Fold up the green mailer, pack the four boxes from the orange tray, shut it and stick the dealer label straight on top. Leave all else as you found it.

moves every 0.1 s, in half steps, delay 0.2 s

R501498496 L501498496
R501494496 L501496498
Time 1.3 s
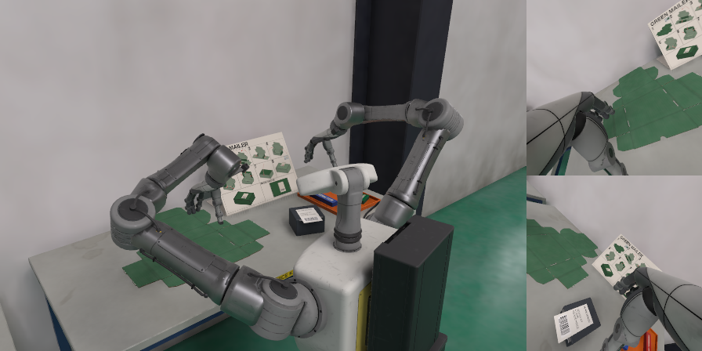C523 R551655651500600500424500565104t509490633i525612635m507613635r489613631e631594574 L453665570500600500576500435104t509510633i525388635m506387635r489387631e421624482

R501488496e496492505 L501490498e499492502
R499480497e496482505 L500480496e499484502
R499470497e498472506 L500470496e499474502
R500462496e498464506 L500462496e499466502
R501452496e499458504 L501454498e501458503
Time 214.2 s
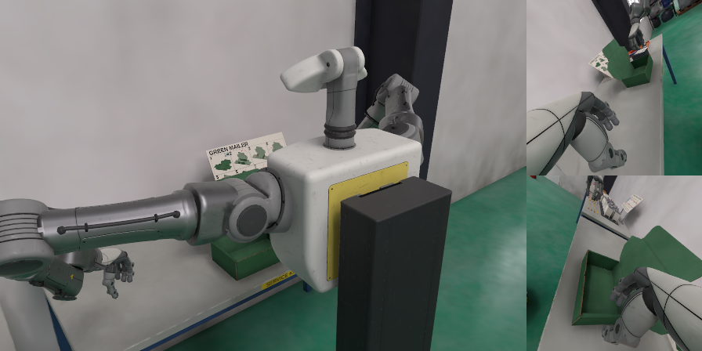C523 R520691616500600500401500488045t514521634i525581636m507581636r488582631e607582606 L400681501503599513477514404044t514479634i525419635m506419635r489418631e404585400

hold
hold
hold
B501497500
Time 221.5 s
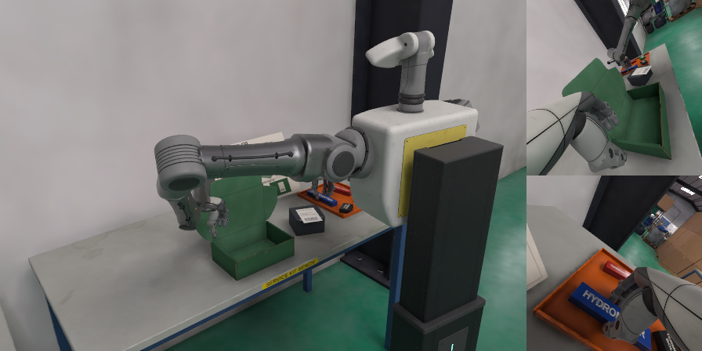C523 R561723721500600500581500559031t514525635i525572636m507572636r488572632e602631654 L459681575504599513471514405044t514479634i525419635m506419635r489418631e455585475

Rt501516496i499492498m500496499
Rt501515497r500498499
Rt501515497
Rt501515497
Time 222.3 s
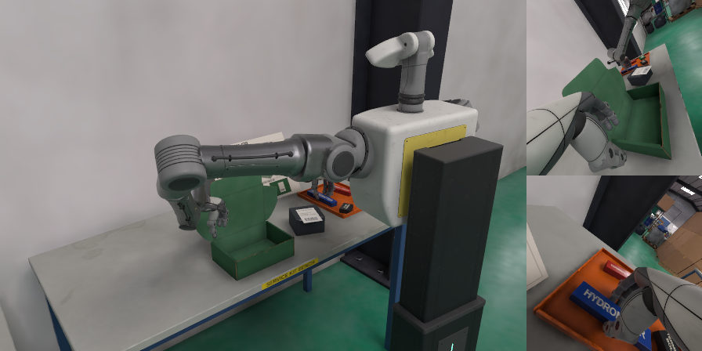C523 R561723721500600500581500559029t515527634i524572635m506572635r488572631e602631654 L459681575504599513471514405044t514479634i525419635m506419635r489418631e455585475

Rt500515497r500498499
Rt500515497
Rt500515496
Rt500515496
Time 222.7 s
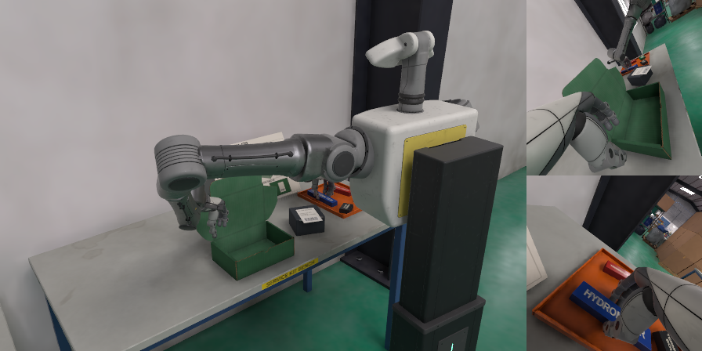C523 R561723721500600500581500559029t515527634i525572636m506572635r488572631e602631654 L459681575504599513471514405044t514479634i525419635m506419635r489418631e455585475

R504476497t500515496r500499500
R505446496t500515496
R504430493500492500500t500515497
R500434487500482500500t500515497
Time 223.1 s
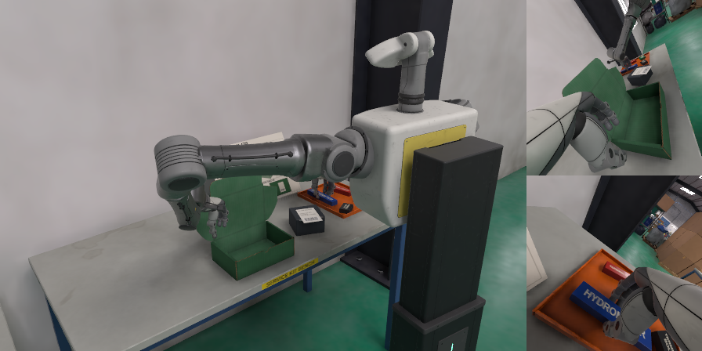C523 R561721721500600500581500559029t515527634i524572636m506572635r488572631e603630655 L459681575504599513471514405044t514479634i525419635m506419635r489418631e455585475

R495444463498474499500t499515497
R487448436498468499500t499515496e539438528
R478452406497462501500t499515496
R473456386497462501500t499515496
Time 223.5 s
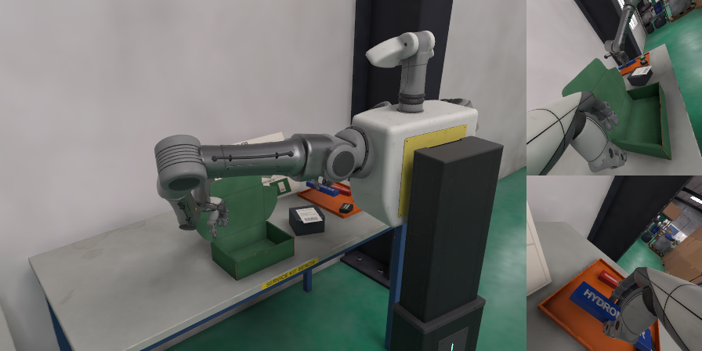C523 R560708716500600501572499569029t515527634i525572636m506572635r488572631e613618663 L459681575504599513471514405044t514479634i525419635m506419635r489418631e456585475

R469462368498462499500t499515496
R465468359498462499500t499515496e490470502
R465476358497462501500t499515496e477480497
R465482363497464501500t499515497e468490492
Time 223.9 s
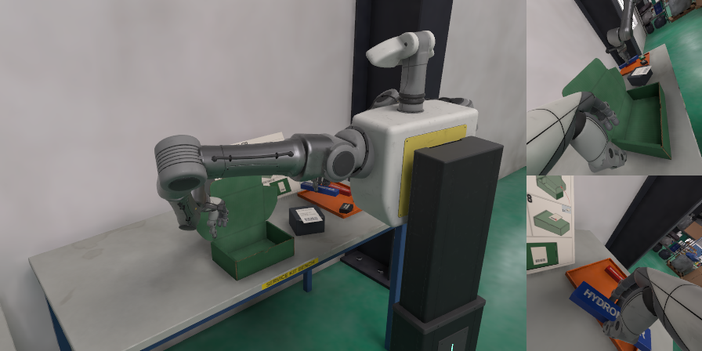C523 R554700692500600501551499586029t515527634i525572636m506572635r488572631e619607667 L459681575504599513471514405044t514479634i525419635m506419635r489418631e455585475

R471490369498462499500t499515497e469498490
R477496374498460499500t499515497e465506488
R479502378498460499500t499515496e460508485
R480506380498462499500t498515496i500492498e451510481
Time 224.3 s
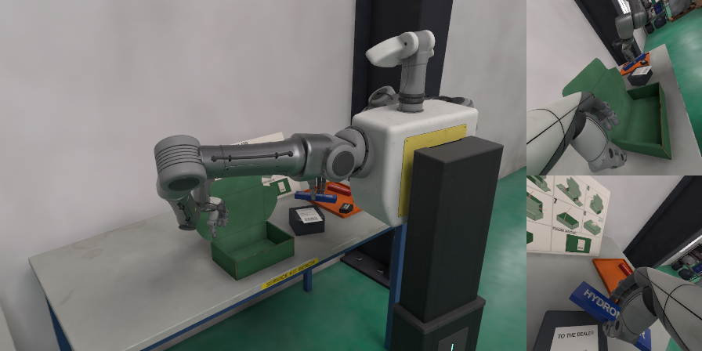C523 R547697665500600501526499596029t515527634i525572636m506572635r488572631e614604666 L459681575504599513471514405044t514479634i525419635m506419635r489418631e455585475

R470504386498462499500t498515496e447514476
R458504396498462499500t498515496e443510474
R439502406497464501500t498515496r500498499e434506467
R423500415497466501500t498515496e425508458
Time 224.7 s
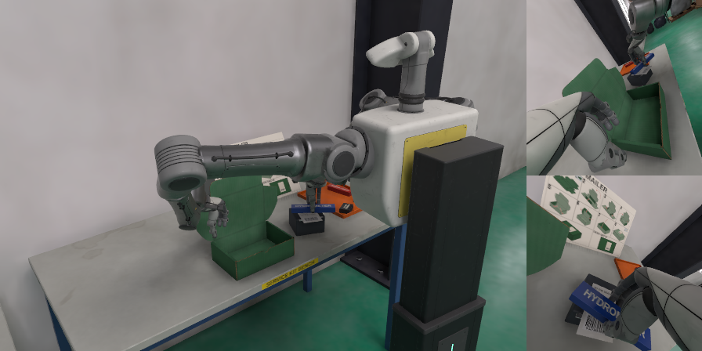C523 R541698641500600501499499600029t515527634i525572636m506572635r488572631e605606663 L459681575504599513471514405044t514479634i525419635m506419635r489418631e455585475

R407496423500468500500t498515496e422504451
R398498427500468500500t498515496e421508444
R390496434499468502500t498515496r500499500e425504441
R387498440499468502500t498515496e430504440
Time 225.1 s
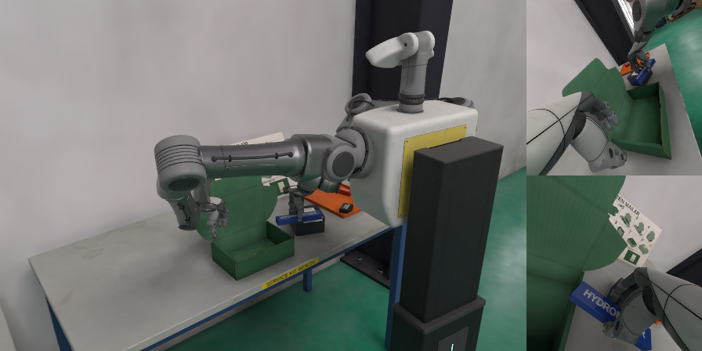C523 R524698625501600501475500597029t515527634i525572636m506572635r488572631e590607654 L459681575504599513471514405044t514479634i525419635m506419635r489418631e455585475

R390498448499470502500t498515496e440502443
R395496455498470504500t498515496e444506443
R404500462498472504500t498515496e462526452
R416510471500476504500t497515497e477556458
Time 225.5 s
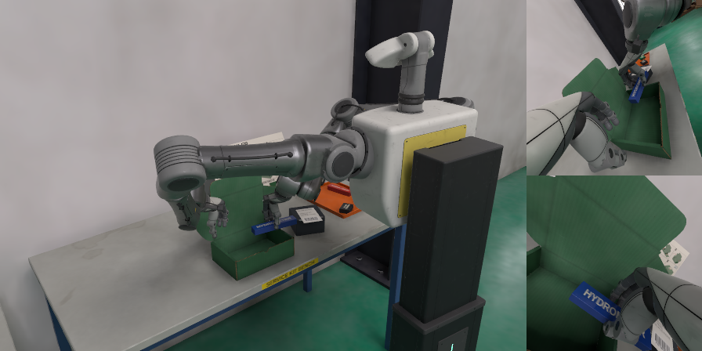C523 R501699613502600500455500589029t515527634i525572636m506572635r488573631e576608642 L459681575504599513471514405044t514479634i525419635m506419635r489418631e455585475

R434542483501484503500t497515497e495594459
R454580493t497515497e507626449
R477598497t497515496e517630448
R494594499500500504500t497515496e520608454
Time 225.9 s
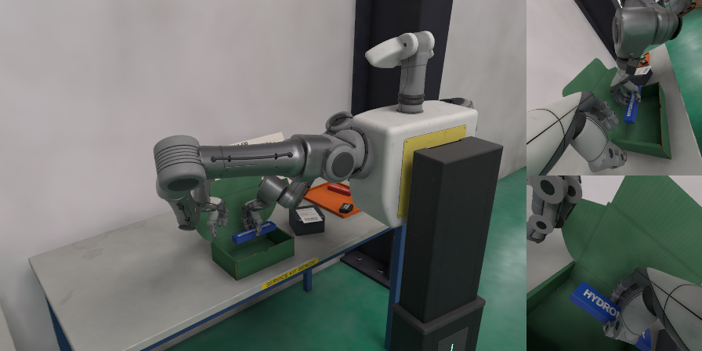C523 R485704607502600500442501581029t515527634i525572636m506572635r488573631e570618633 L459681574504599513471514405044t514479634i525419635m506419635r489418631e455585475

R504570502t497515496m501496499e519576465
R505546503t497513497i499493498e514552474
R505524503t499506499i499497500m500498500r500499500e509530484
Rt500499500i500501500m499500500r500501500
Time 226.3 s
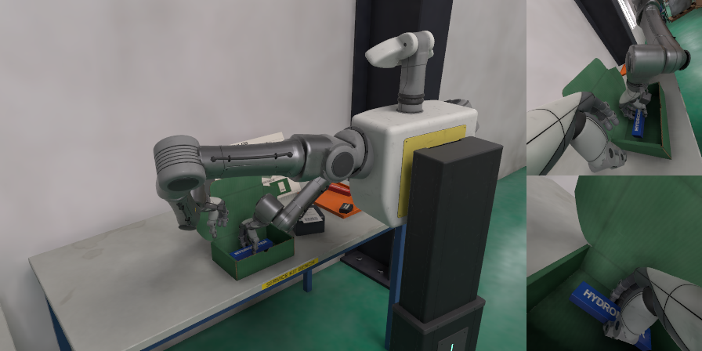C523 R482721607501600500442500581029t515527634i525572636m507572636r488573631e573639623 L459681575504599513471514405044t514479634i525419635m506419635r489418631e455585475

Rm499501500
Rr500501500
Rt500500499i500501500m500501500r500501500
Rt500499500i500502500m500502500r500502500
Rt499495500i500507500m500506500r500506500
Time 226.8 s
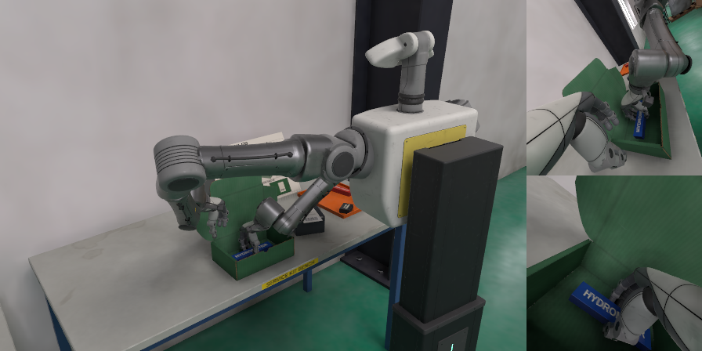C523 R482724607500600500442500581033t514525634i525573636m506574636r488574631e574642622 L459681575504599513471514405044t514479634i525419635m506419635r489418631e455585475

Ri500506500
Rt500498500i500504500
hold
hold
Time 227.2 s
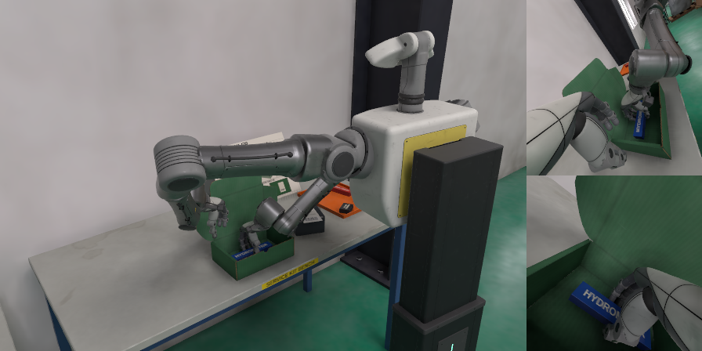C523 R482724607500600500442500581041t514521634i525579636m506579636r488579631e574642622 L459681575504599513471514405044t514479634i525419635m506419635r489418631e455585475

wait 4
R502498501
R502500501
hold
R503498499
hold
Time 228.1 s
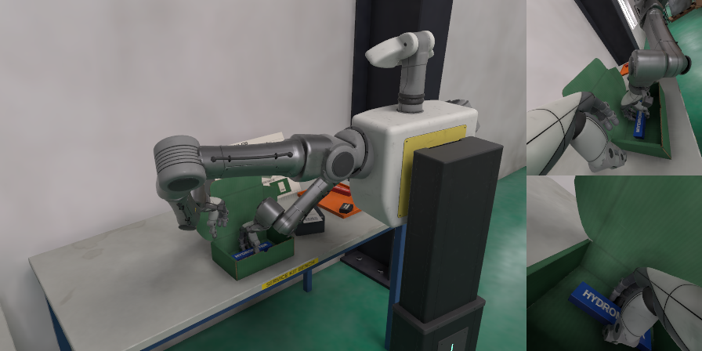C523 R482724607500600500442500581043t514521634i525580636m506580636r488580631e574642622 L459681575504599513471514405044t514479634i525419635m506419635r489418631e455585475

R503496499
R503474499
R503440499
R515410501e502456542
R532394504t500501500i499499500e511448556
R552410510501508498500t500500499i499500500r501501500e521460554
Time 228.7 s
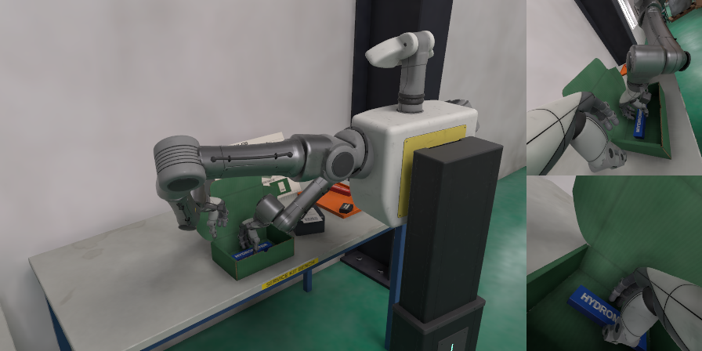C523 R482718607500600500442500581042t514521634i525580636m506580636r488580631e574640624 L459681575504599513471514405044t514479634i525419635m506419635r489418631e455585475

R565444514499520497500t500501500i500499500r501500500e527484539
R581476523499528497500t500499500i500501500r500501500e536506535
R593486534501534498500e548516537
R607492546501536498500m500501499r500501500e560518544
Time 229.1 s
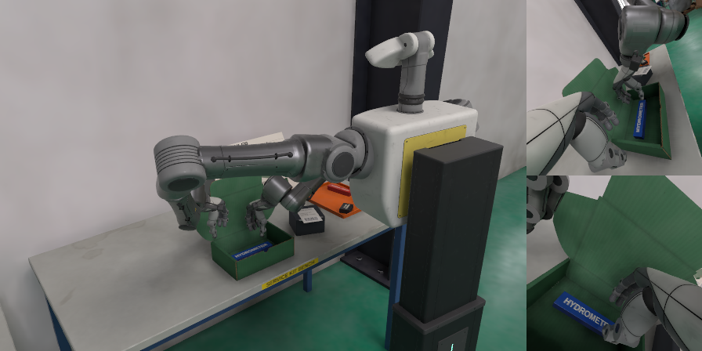C523 R491702609499600500447499585042t514522634i525580636m506580636r489580631e579633635 L459681575504599513471514405044t514479634i525419635m506419635r489418631e455585475

R615492552499536497500e570518547
R618496559499536497500t500499500i500501500r500501500e579518547
R618496563501536498500e583518544
R612496571501536498500t500499500m500501500r500501500e584508543
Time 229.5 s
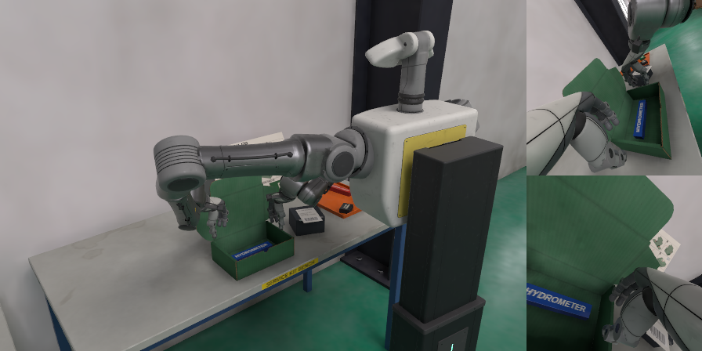C523 R511699618499600500468500595043t514521634i525580636m506580635r489581631e592636645 L459681575504599513471514405044t514479634i525419635m506419635r489418631e455585475

R604496576499536497500e572480548
R591496580499534497500e567470545
R576494586501530498500e564474537
R563494595501526498500e564480530
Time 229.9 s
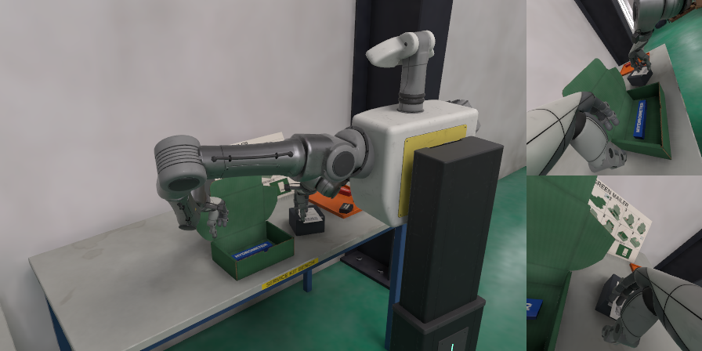C523 R533699632499600500493500600045t514520634i525581636m506581635r489582631e609637654 L459681575504599513471514405044t514479634i525419635m506419635r489418631e455585475

R552494605501524498500e561480526
R546494609501524498500e554478522
R544496608501522498500e549478519
R545496606501522498500e546480516
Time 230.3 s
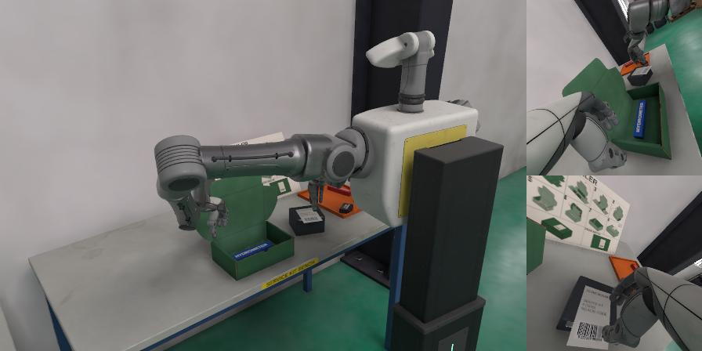C523 R546698651499600500512500599045t514520634i525581636m506582635r489582631e623632661 L459681575504599513471514405044t514479634i525419635m506419635r489418631e455585475

R547500602500522500500e543480514
R548502601502522501500
R550506602502522501500
R550508602502522501500
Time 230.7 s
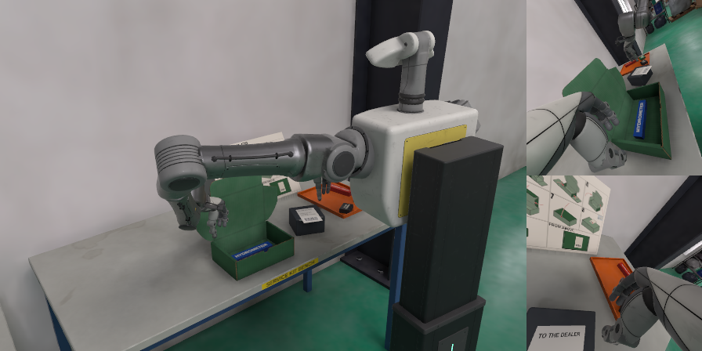C523 R555697673500600499528500596045t514520634i525581636m506582635r489582631e633628665 L459681575504599513471514405044t514479634i525419635m506419635r489418631e455585475

R547512602502522501500
R548514601502522501500e512496502
R548518601502522501500e504502500
R548520601502522501500e499510497
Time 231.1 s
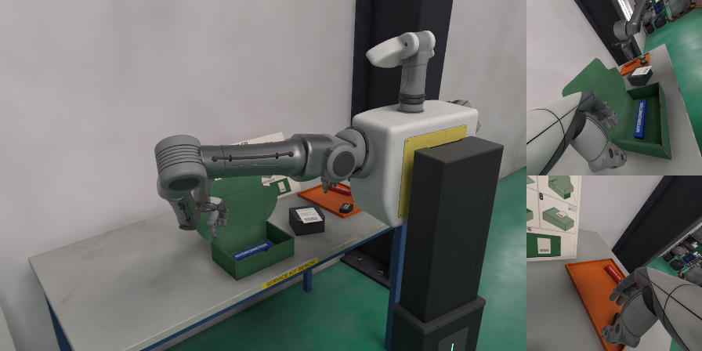C523 R564699694500600500542500591045t514520634i525581636m506582635r489582631e640627666 L459681575504599513471514405044t514479634i525419635m506419635r489418631e455585475

R548524601502522501500
R546526600502522501500
R547528598503520499500
R546530600503522499500
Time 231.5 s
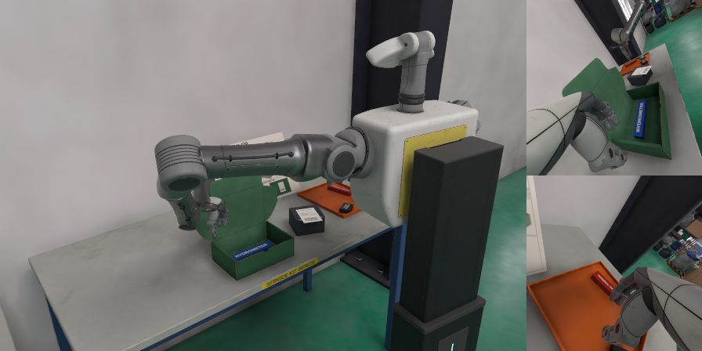C523 R574704715500600499556501583045t514520634i525581636m506582635r489582631e641627666 L459681575504599513471514405044t514479634i525419635m506419635r489418631e455585475

R545534599502522501500
R533524570504516502500
R516508529504506500500
R504498505
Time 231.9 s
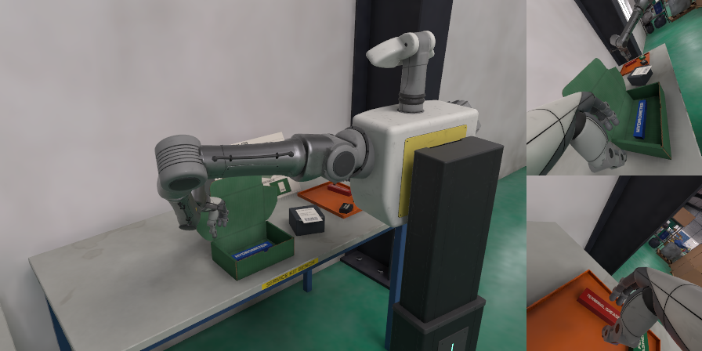C523 R583711736500600498568501573045t514520634i525581636m506582635r489582631e632631664 L459681575504599513471514405044t514479634i525419635m506419635r489418631e456585475

hold
hold
hold
hold
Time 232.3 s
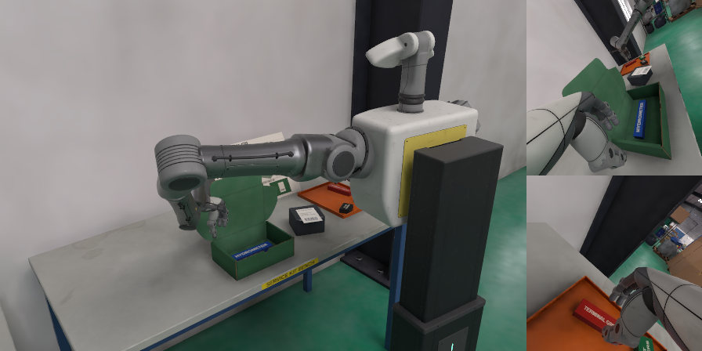C523 R585712740500600500570500571045t514520634i525581636m506582635r489582631e629632663 L459681575504599513471514405044t514479634i525419635m506419635r489418631e456585475

R502500496
hold
hold
hold
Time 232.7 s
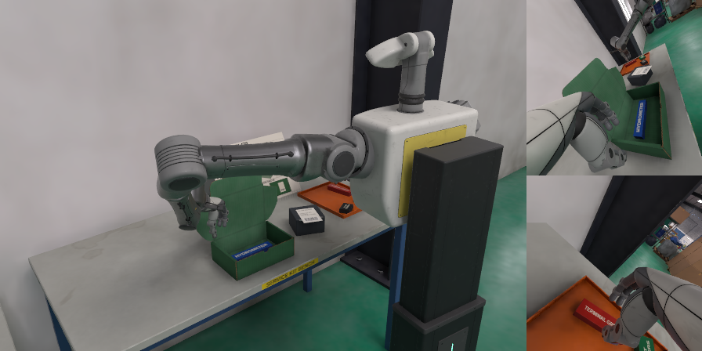C523 R585712740500600500570500571045t514520634i525581636m506582635r489582631e629632663 L459681575504599513471514405044t514479634i525419635m506419635r489418631e456585475

R503526499500498500500
R503552499e463526480
R502558496500498500500e458530477
R502542496
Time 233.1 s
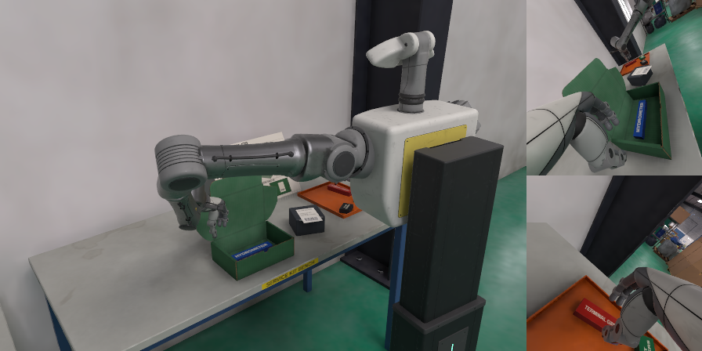C523 R585714740500600500570500571045t514520634i525581636m506582635r489582631e628633662 L459681575504599513471514405044t514479634i525419635m506419635r489418631e456585475

R503522495
R505508496
hold
Rt500502500i500497500m500499500r500498500
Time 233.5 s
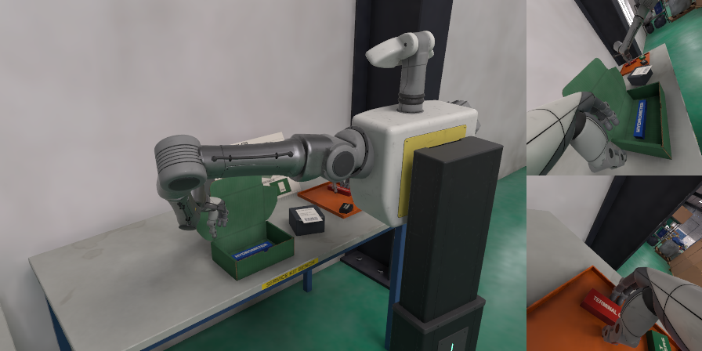C523 R585723740500600500569500572045t514520634i525581636m506582635r489582631e623638659 L459681575504599513471514405044t514479634i525419635m506419635r489418631e456585475

R503496499t501505500i500494499m500496500r500495500
hold
Rt501504500i500494500m500496500r500495500
R504498497t501504500m500496500r500495500
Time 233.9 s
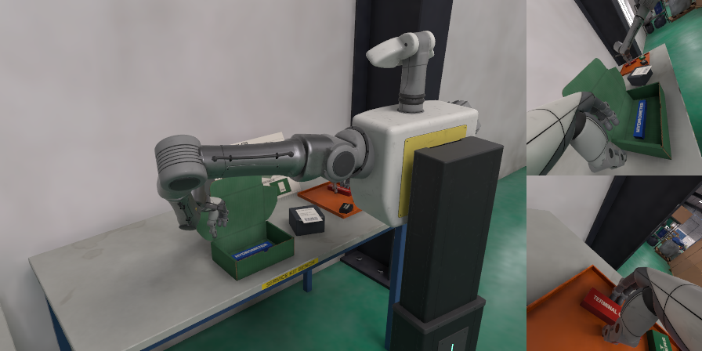C523 R585723740500600500569500572041t514522634i525579636m506580635r489580631e623638659 L459681575504599513471514405044t514479634i525419635m506419635r489418631e456585475

Ri500496500m500496500r500495500
Rt501504500i500495500m500496500r500495500
Rt500499500i500499500m500496500r500495500
Rm500496500r499500500
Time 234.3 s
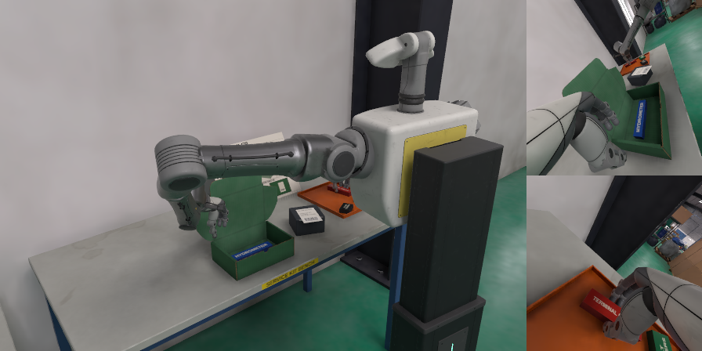C523 R585723740500600500569500572031t515527634i525573636m506575635r489574631e623638659 L459681575504599513471514405044t514479634i525419635m506419635r489418631e456585475

Rm500496501r500501500
Rm500499500
Rt501507499i500496499r500499500
Rt501512497i499493498m500498498
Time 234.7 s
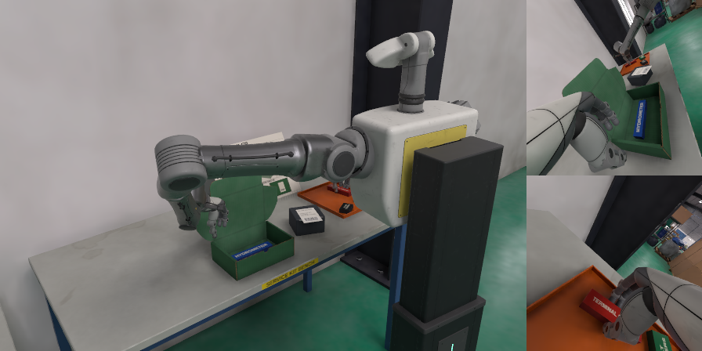C523 R585723740500600500569500572031t514525634i525572636m506571636r488572632e623638659 L459681575504599513471514405044t514479634i525419635m506419635r489418631e456585475

Rt501516497i499491498m500496499r500497499
Rt501515497m500496498
Rt501514497
Rt501514497m500496498
Rt501514497
Rt501514497
Rt501514497m500496499
Rt501514497
Rt501514497
Rt501514497
Rt501514497
Rt500514497
Rt500514497
R505498496t500514497
R506480497t500514497
R505450498t500514497
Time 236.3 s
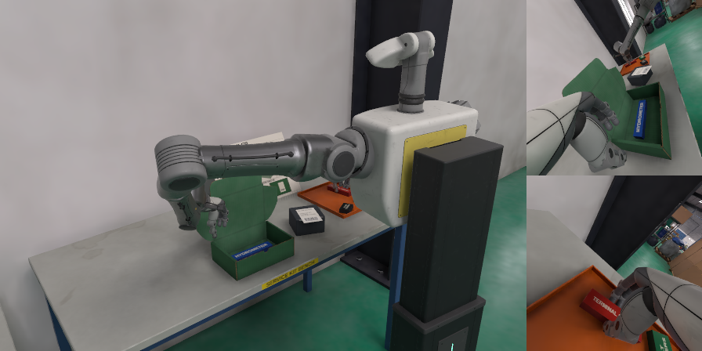C523 R585723740500600500569500572028t515527634i525571635m507571635r489571631e623638659 L459681575504599513471514405044t514479634i525419635m506419635r489418631e456585475

R502434496500496500500t500514497
R500440491500490500500t500514497
R494452477498482499500t500514497
R485458460497478501500t500514497r500499500e546470516
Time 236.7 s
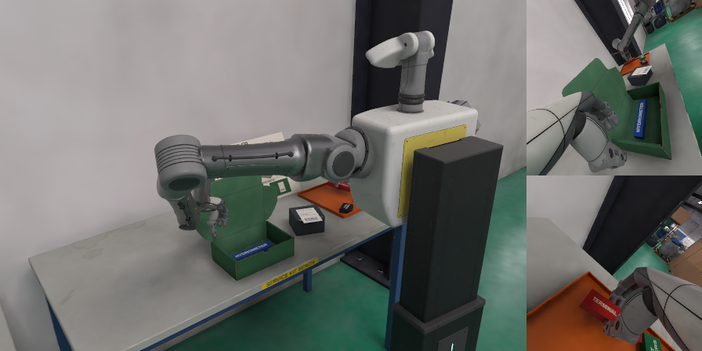C523 R585716740500600501569499573028t515527634i525571635m507571635r489571631e629634662 L459681575504599513471514405044t514479634i525419635m506419635r489418631e456585475

R475464437497474501500t500514497e545474513
R467466419500474500500t500514497e541480508
R458470400500474500500t500514497r500498500e531486505
R451472388497474501500t500514497e519490503
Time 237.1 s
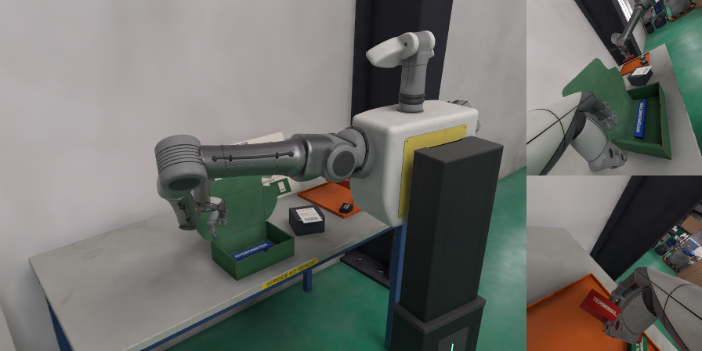C523 R582707732500600501558499582028t515527634i525571635m507571635r489572631e640628666 L459681575504599513471514405044t514479634i525419635m506419635r489418631e456585475

R446474376497474501500t500514497e506496501
R444476368497474501500t500514496r500497499e491502500
R441480364498474499500t500514496e479508498
R440484361496474498500t500514496e466512495
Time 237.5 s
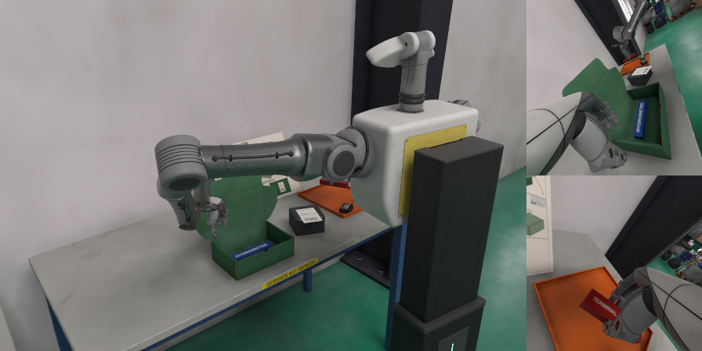C523 R572701710500600501542499591028t515527634i525571635m507571635r489571632e645626666 L459681575504599513471514405044t514479634i525419635m506419635r489418631e455585475

R440488363496474498500t500514497e458516493
R442490367498474499500t500514497r500498500e450518491
R447494374497472501500t500514497e447518490
R452498381497472501500t500514497e448518488
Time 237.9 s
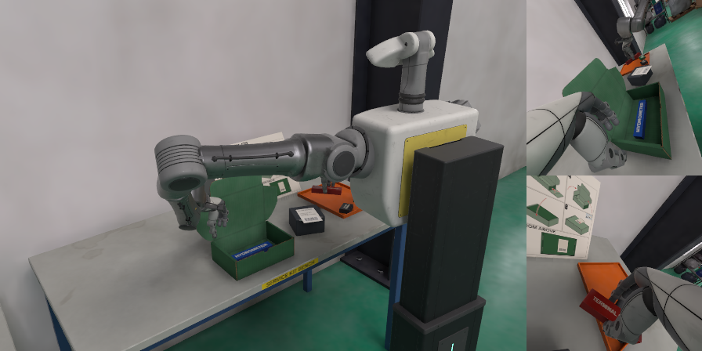C523 R560698683500600501524499597028t515527634i525571635m507571635r489571631e640628666 L459681575504599513471514405044t514479634i525419635m506419635r489418631e455585475

R457502386498474499500t500514497r500497499e445520484
R458504387498474499500t500514497e442522480
R457504390498474499500t500514497e439522479
R454504396498474499500t500514497e435520477
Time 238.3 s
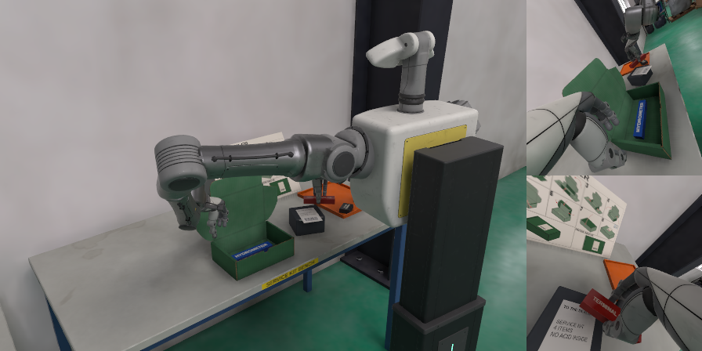C523 R549697659500600501506499600028t515527634i525571635m507571635r489571632e630632663 L459681575504599513471514405044t514479634i525419635m506419635r489418631e455585475

R445502404500472500500t500514497e428514473
R431500413499472502500t500514497e423506470
R418498420499472502500t500514497e416500466
R410498427497472501500t500514497e414498461
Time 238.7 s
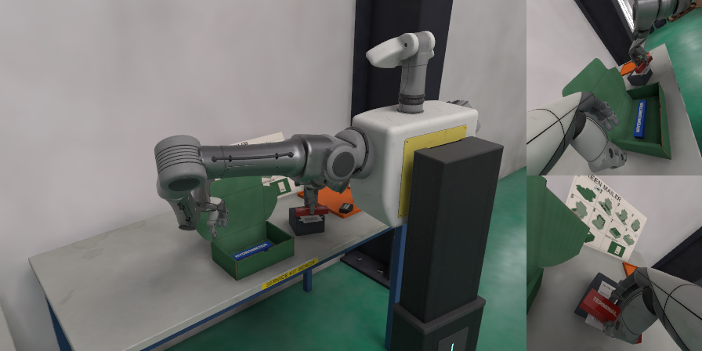C523 R539698638500600501487499599028t515527634i525571635m507571635r489571631e617636658 L459681575504599513471514405044t514479634i525419635m506419635r489418631e455585475

R402496434500472500500t500514497e414492458
R396496440499472502500t500514497e414488454
R394498443499472502500t500514497e417484451
R396498449499472502500t500514497e424484450
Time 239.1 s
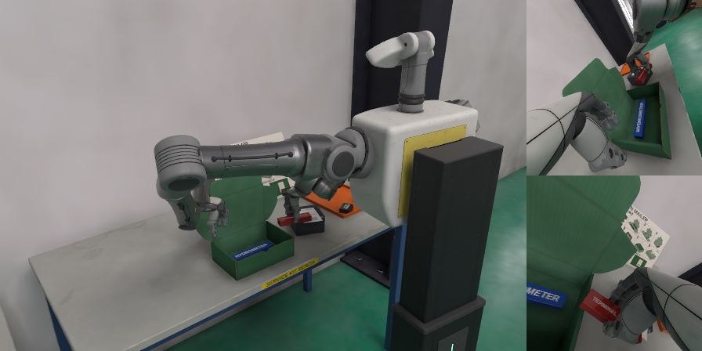C523 R520699622501600501468500595028t515527634i525571635m507571635r489571631e599635650 L459681575504599513471514405044t514479634i525419635m506419635r489418631e455585475

R397496456499472502500t499514497e430482449
R400496462499474502500t499514497e437484448
R413512472500480504500t499514497e446492448
R431544481500488504500t499514496
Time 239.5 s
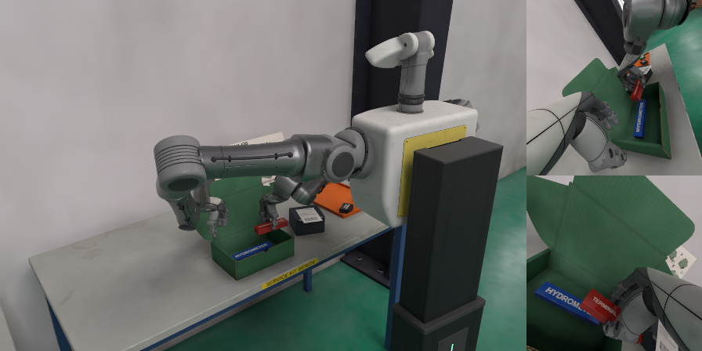C523 R498699612501600500450501586028t515527634i525571635m507571635r489571631e583632640 L459681575504599513471514405044t514479634i525419635m506419635r489418631e455585475

R455568492t499514496r500498500
R480578499t499514496
R496570503t499514497
R504550502t499514497r500497499
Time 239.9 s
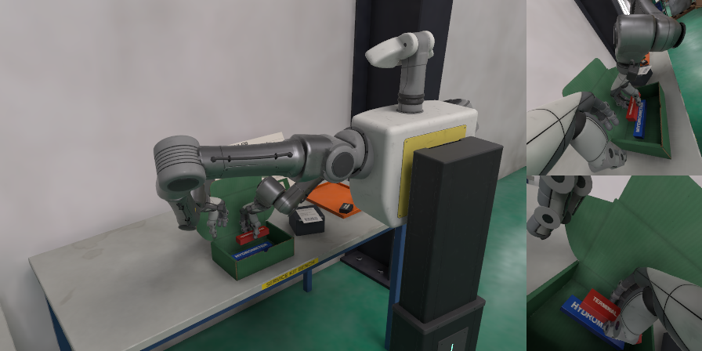C523 R483707607501600500441501581028t515527634i525571635m507571635r489571632e574634629 L459681574504599513471514405044t514479634i525419635m506419635r489418631e455585475

R505528503t500507499i500496499m500498499r500499499
R504510500t500500499i500500501m500500501r500501500
Rt500499500i500501500m500501500
Rm500501500r500501500
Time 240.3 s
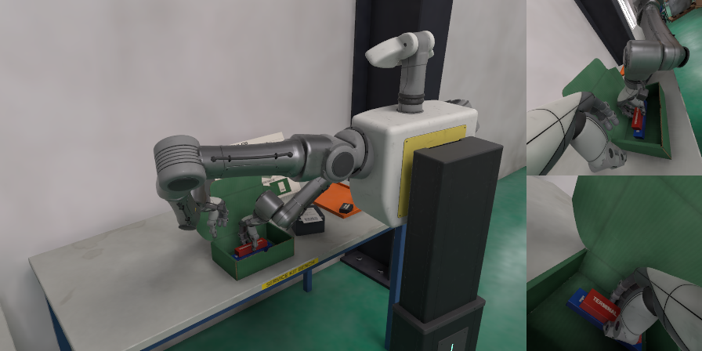C523 R482718607500600500441500581028t515527634i525571635m507571635r488571632e574640624 L459681575504599513471514405044t514479634i525419635m506419635r489418631e455585475

Ri500501499m500501499r500501500
Rt500499500i500502500m500502500r500502500
Rt499496500i500506500m500505500r500505500
Rt499495500i500506500m500506500r500507500
Rt500497500
